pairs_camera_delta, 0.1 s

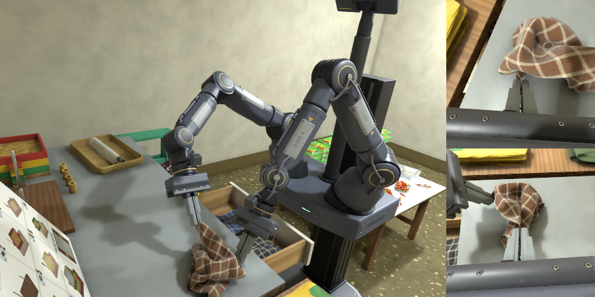R -72 189 823, 24 95 -22, -81 7 -58, 2. L 43 280 805, -41 91 -7, -76 -30 58, 2. Base. Camera 1390, 7 -92 -39

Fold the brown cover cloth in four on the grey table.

R: position x=-6 y=-10 z=+8 rotation rx=-1.6 ry=-1.3 rz=+1.4 grip=+1 | L: position x=+3 y=-14 z=-6 rotation rx=+1.1 ry=+8.9 rz=+1.1 grip=-2 | base forward=+0 left=+0 turn_left=+0.0
